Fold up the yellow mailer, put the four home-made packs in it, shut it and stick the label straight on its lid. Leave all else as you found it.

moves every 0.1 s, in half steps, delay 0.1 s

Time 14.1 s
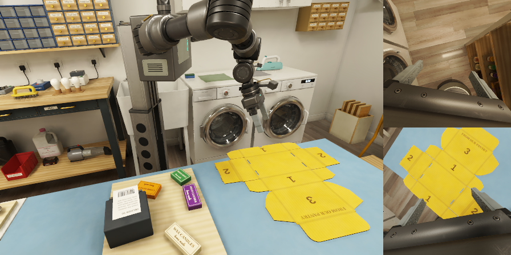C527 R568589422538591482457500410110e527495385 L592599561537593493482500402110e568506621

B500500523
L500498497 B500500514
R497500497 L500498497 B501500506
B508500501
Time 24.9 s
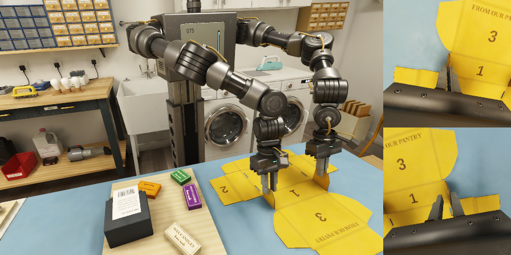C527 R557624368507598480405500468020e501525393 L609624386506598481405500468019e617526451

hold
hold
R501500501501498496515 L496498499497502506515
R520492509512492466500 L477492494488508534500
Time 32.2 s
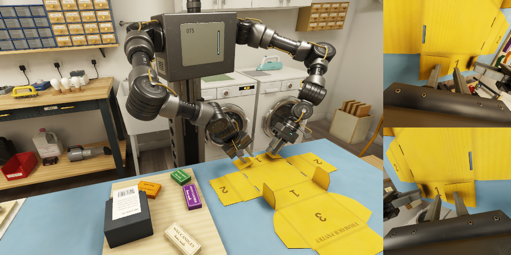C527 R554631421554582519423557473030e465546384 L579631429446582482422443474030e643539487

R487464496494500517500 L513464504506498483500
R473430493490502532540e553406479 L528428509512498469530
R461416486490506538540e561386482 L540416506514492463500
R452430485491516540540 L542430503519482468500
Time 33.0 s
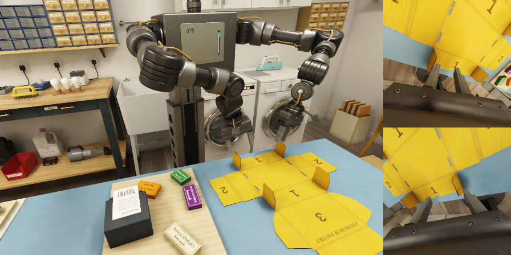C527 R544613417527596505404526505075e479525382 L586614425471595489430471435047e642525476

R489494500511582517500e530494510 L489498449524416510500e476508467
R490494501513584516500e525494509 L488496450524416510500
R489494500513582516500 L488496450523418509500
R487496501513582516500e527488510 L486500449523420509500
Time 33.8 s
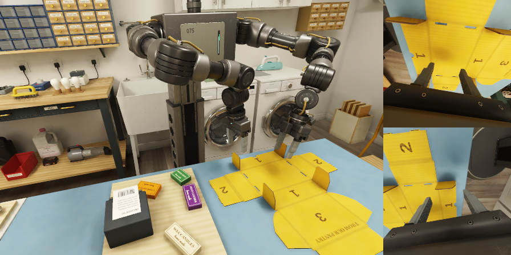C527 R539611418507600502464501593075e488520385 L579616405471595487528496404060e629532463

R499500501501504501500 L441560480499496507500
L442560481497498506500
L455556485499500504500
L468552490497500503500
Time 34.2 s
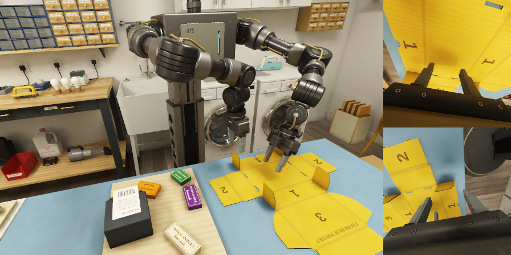C527 R539611418506600503468500595075e488520385 L568628401467593486532497405060e620542459

R500500500 L483542494
L494536500499500501500
L500524500
hold
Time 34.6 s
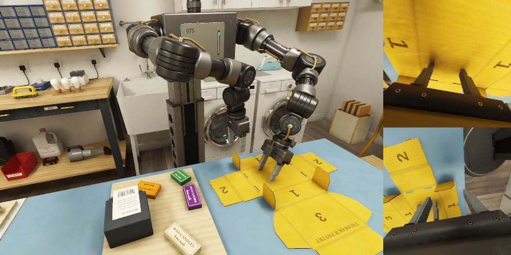C527 R539611418507600502468500595075e488520385 L565634400465592485532497405060e617546458

hold
hold
hold
R503532494500498500500
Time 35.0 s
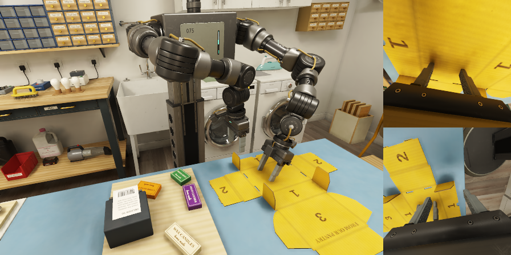C527 R539611418507600502468500595075e488520385 L565634400464592486532498405060e617546458

R506564489
R507580487
R509572486
R507548482
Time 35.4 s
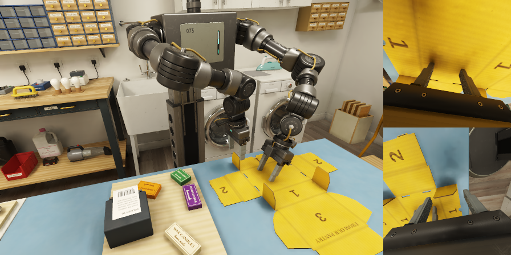C527 R540624416506600502467500594075e488531387 L565635400464592487532499405060e617545458

R507520476
R509496475
R510482468
R513474459
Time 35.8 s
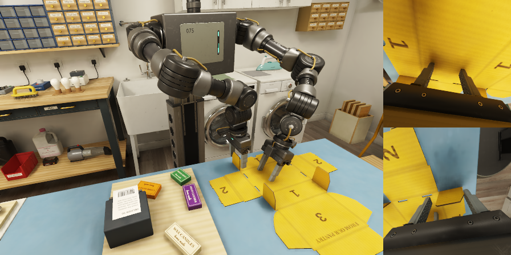C527 R541626414506600504467499594077e488530387 L565634400465593486532498405060e617546458

R516474453e501466493
R517478449
R517482444496500499493
R517492444
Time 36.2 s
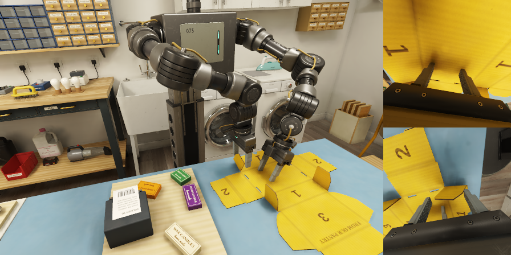C527 R544621407506600504467498594077e488525386 L565634399465592485532497405059e617546458

R516502442496500499484
R515514449
R512522458
R509526466
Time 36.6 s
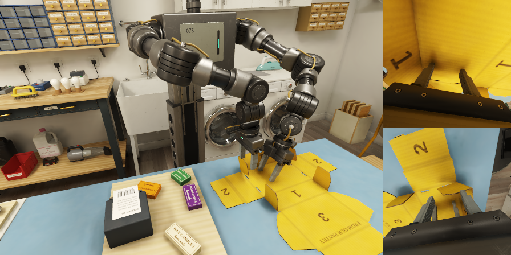C527 R547618397506600504467498594061e489523386 L565634399465592485532497405059e617546458

R507522470496500499540
R506488477496500499540
R504454476497500500540
R515450449497500500533
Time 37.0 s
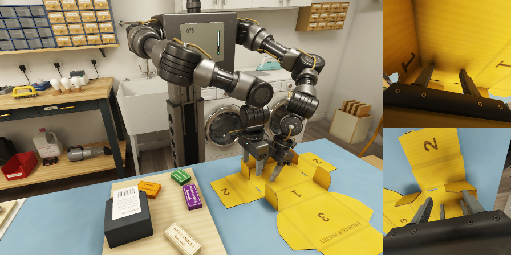C527 R549617392507600503467499594085e489521386 L565634399465592486532498405060e617546458

R526470421
R533492406
R533506406
R522532437
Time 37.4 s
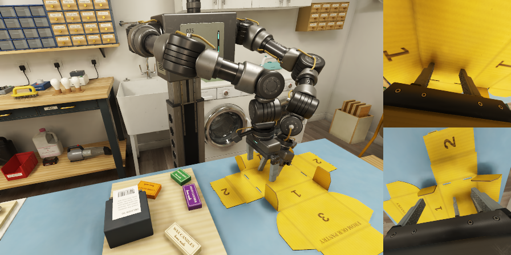C527 R554611376506600503467500594110e497519390 L565634399465592486532498405060e617545458

R510558473
R501574496
R499574504
R496550513
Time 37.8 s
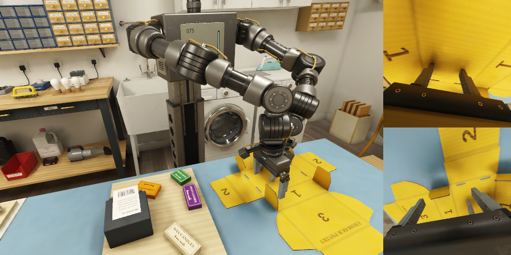C527 R556623371506600503467500594110e502529396 L565634399465592486532498405060e617545458

R494524520e483504491
R493502530
R490490535 L497522503
R488476537508500503500
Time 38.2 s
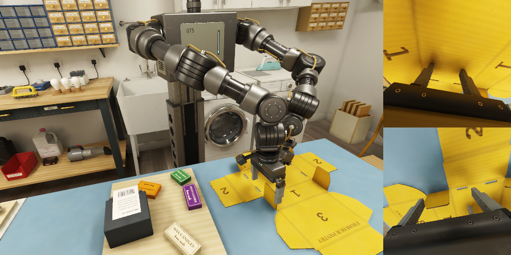C527 R555626374507600500467502594110e499528392 L565634400465593487532499405060e617545458

R487472541513500504500
R484474549518500504500
R481478555523498506500
R481486558525498509500
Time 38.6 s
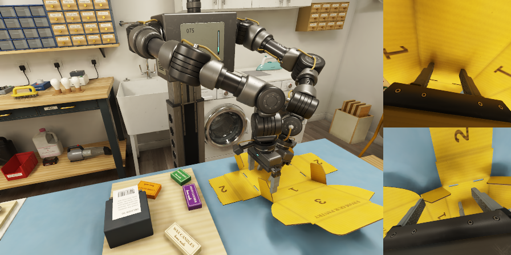C527 R553619381506600506467497594110e494523389 L565635400464593487532499405061e617545458

R481496558527500510500
R483508554523500509500
R483516545518498507500 L500516497496500499540
R487520530 L507480501496498499540
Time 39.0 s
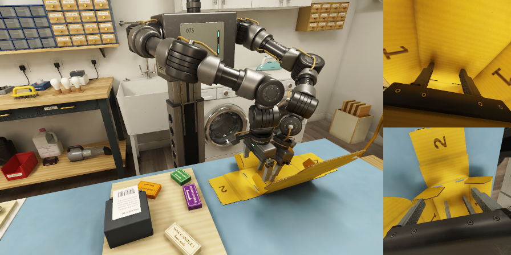C527 R549616391502599516468485593110e493523388 L565634400465593486532498405060e617545458

R491518514511500503500 L510442513499498499540
R494518508 L505428526496498499530e547458519
L493446541
L485460548
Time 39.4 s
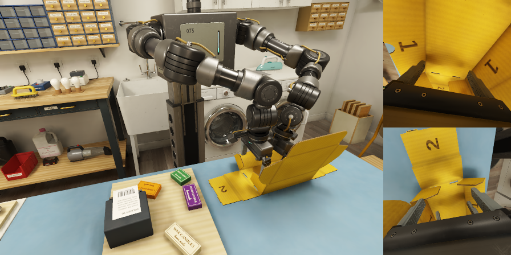C527 R549616393502598518468483593110e493523388 L565624404466593484533496406108e625539462

L485466548
L484492549
L484522549
L491550528
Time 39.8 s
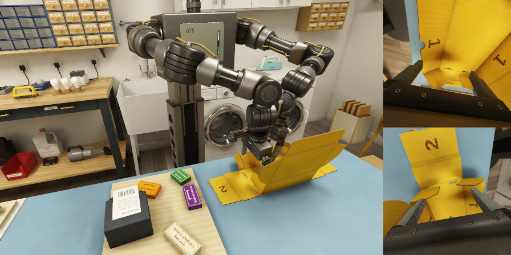C527 R549616393502598518468483593110e493523388 L561619415466593484533496406110e629540466

L500560500
L507532473
L515498458
L519478448
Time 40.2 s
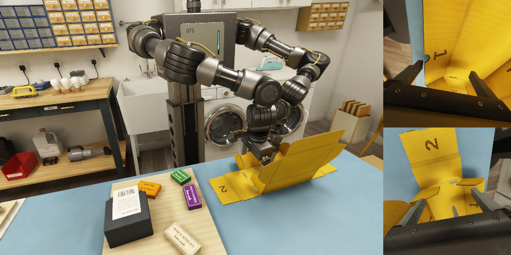C527 R549616393501598518468483593110e493523388 L562627415466593484533496406110e627544466

R496520504506500503500 L519480445
R496526504493500499500 L512490463
R496532504480498494484 L506500480
R497532500483498494500e487510496
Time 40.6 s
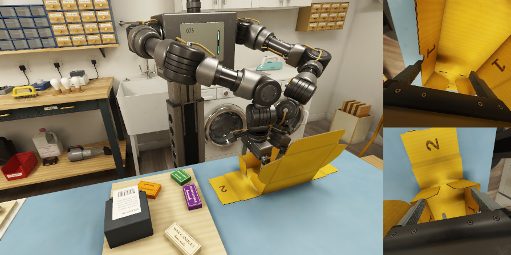C527 R549617393504599511468491594110e490524387 L564624407466593485533497405110e625541463

R500530494494500497467 L500502494
R502526490499500499500
R500524492499500499500 L501494499
R499522493500500500500 L500460503
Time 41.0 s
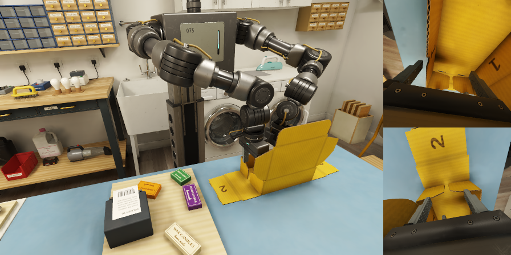C527 R549619392507600502467500594076e490524386 L564624407466593484533496406110e625541463

L504430507501500499460e521452499
L532438507506500494460
L566464505507500490460
L589486502509500486463
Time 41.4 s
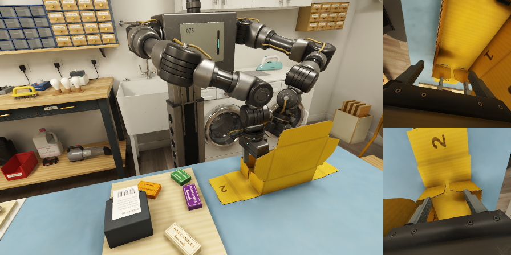C527 R549619392507600501467501594076e490524386 L568611409469594486533497406090e630531463

L605496501511500483500
L607500501511500483500
L609504505509500483500
L609510514507500485500
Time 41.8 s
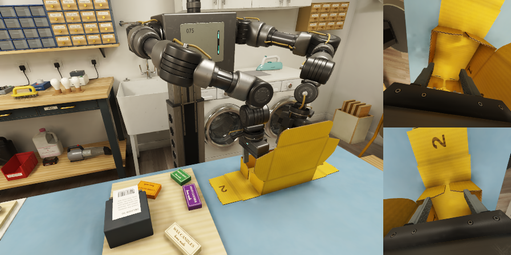C527 R549619392507600501467501594076e490524386 L590610410480598492533499406060e634525466

L612518522507500487500e527484530
L614522528506500489500e529488536
L614524531503500489500e531494540
L613528532503500489500e528496537
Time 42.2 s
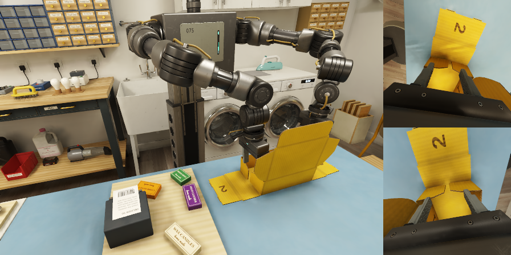C527 R549619392507600501467501594076e490524386 L613613416489599496533500405060e640523473

L607528526503502489500
L590536506500510489500
L571544484496520487500
L553554465493526487500
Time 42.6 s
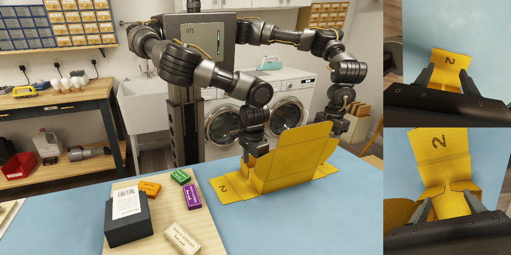C527 R549619392507600501467501594076e490524386 L633619421496600497528498404060e642524476

L539552456493528487500
L523536469494518491500
L507516485
hold
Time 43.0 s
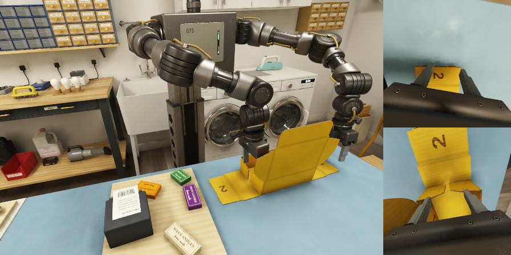C527 R549619392507600501467502594076e490524386 L640627415502600493513492401060e639528473

hold
hold
hold
L501506493
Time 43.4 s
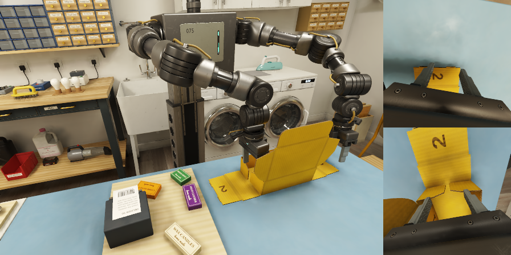C527 R549619392507600501467502594076e490524386 L640627415503600492513492401060e639528473

L501508493
hold
hold
hold
L502528487500504500500
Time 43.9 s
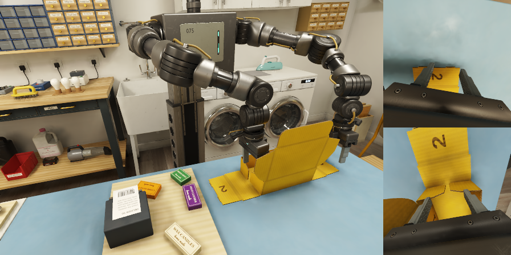C527 R549619392507600501467502594076e490524386 L640628415503600492513492401060e638528472

L502550479500508500500
L499546482
L497526489
L490512493
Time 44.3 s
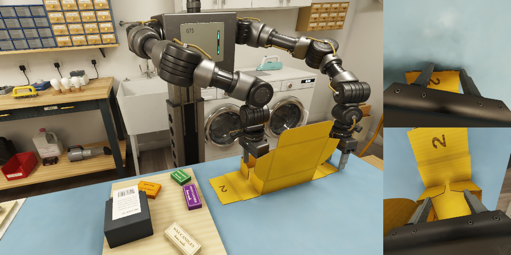C527 R549619392507600501467501594076e490524386 L640635412502600492509492401060e634533469

L486506494
L489502494
L492498494501500501500
L493490493
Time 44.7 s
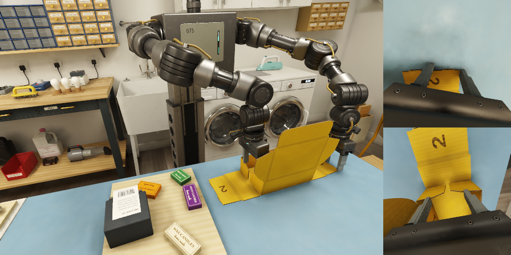C527 R549619392507600501467501594076e490524386 L638635412503600492509492401060e634533468

L494486497503496503500
L501494530508476506500
L507508558514458509460
L508520548511466506460
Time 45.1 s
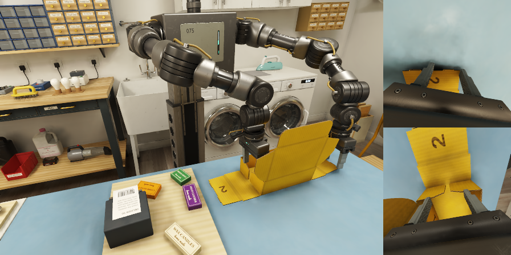C527 R549619392507600501467501594076e490524386 L638633416502600496519496402060e636533471

L503524517504486501460
L492516494501498501465
L485506490
L486502491499500504500
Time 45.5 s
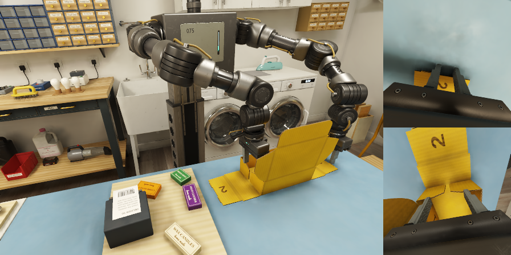C527 R549619392507600501467501594076e490524386 L638636420500600500530500405016e636535472

L490498493497502508500
L492492491497502514500
L490484493496502516500
L489480491494502520500
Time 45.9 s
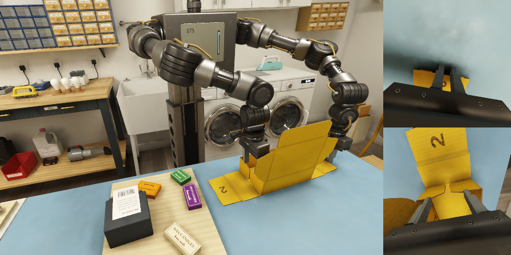C527 R549619392507600501467501594076e490524386 L637635420494600498530500405015e637534474

R496522499 L485478490494502525500
L480478489494502525500
L472476486493502524500
L465474484491502525500
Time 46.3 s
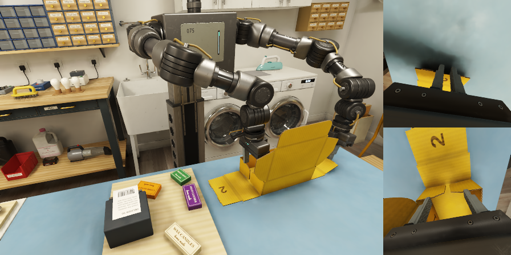C527 R549619392507600501467501594076e490524386 L635630420480598494530500405015e640533477

L459478481493502527500
L475488488496500518500
R496522499
hold
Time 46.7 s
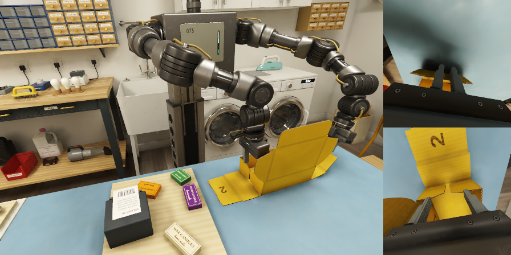C527 R549619392507600501467501594076e490524386 L629625418466593489530500405016e641533479

hold
L477506503494498520506
L456512507490496538500e508526531
L458534505491498531500
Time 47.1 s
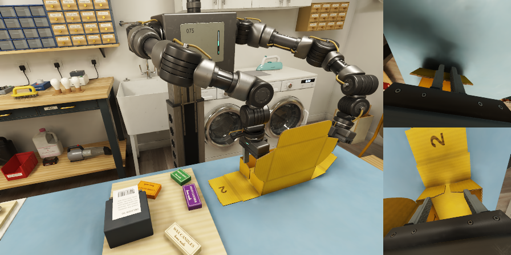C527 R549619392507600501467501594076e490524386 L626626418458590486531500405016e642535482

L466554497496500516500
L462542487
L468512484499500501518
L477482486487500496500
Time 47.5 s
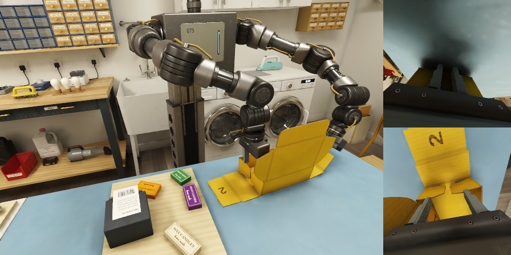C527 R549619392507600502467501594076e490524386 L619633418449584482532500405028e640541482

L482468487475502491519
L479458481458504483500
L473452473447508471500
L465454470444524454500
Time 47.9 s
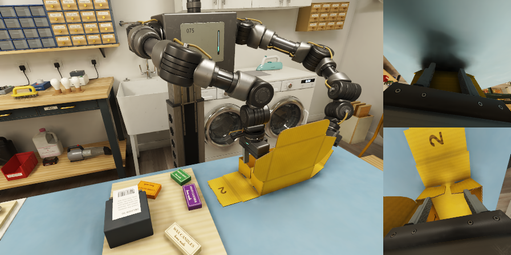C527 R549619392507600501467501594076e490524386 L614626415457583465529476407054e647540497

L458460469448542439500
L455474468460554430500
L459488470472556426493e489486455
L465500470484556426500e479484433
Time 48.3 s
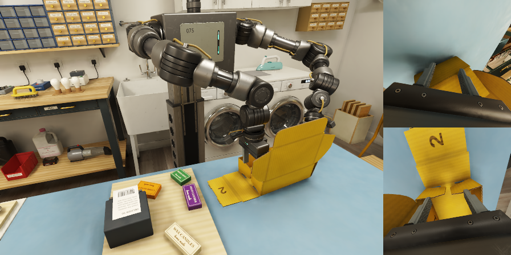C527 R549619392507600501467501595076e490524386 L606618409480582446482443420054e648538496

L469510471494558428495
L469520471501560429500
L478534472508560431491
L492544474515560429500
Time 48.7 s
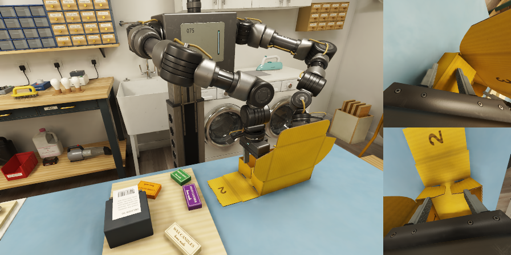C527 R549619392507600501467501594076e490524387 L600619404501584446427464442037e641536480

L504552479518556435500
L507552487513534459500
L507550496506512483500
L506536500
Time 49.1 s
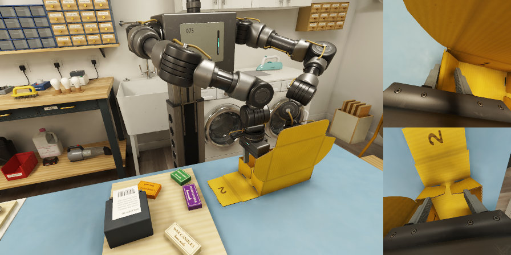C527 R549619392508600502467501594076e490524386 L599628400516585451405499468035e633538469

L508520500501500501479
R496522499501500501500 L511508500
L514504500501500499475
L516502502e504492501
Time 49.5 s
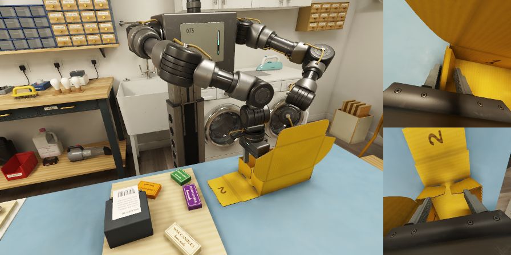C527 R549619392508600502467501594076e490524387 L601631401516586451405499469035e633539470

L518502502500498500464e506490503
Le507492504
R493522499 L517502500501498499500
hold
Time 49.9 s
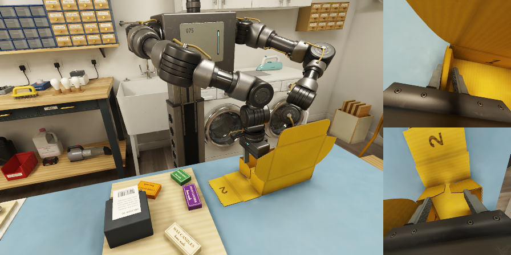C527 R549619392508600502467501594076e490524386 L603631402516586451405499468010e634537471

hold
hold
L499518496
L497530497
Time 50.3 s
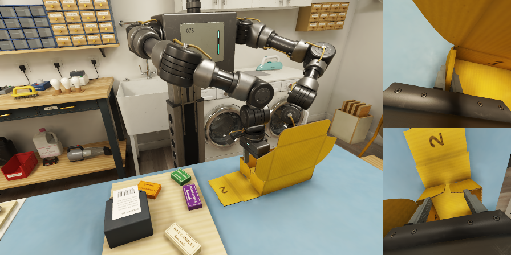C527 R549619392508600502467501594076e490524387 L603631402517586451406500467009e634537470

R494522500 L496540496
L496550496
L496550496
R496522499 L496542496
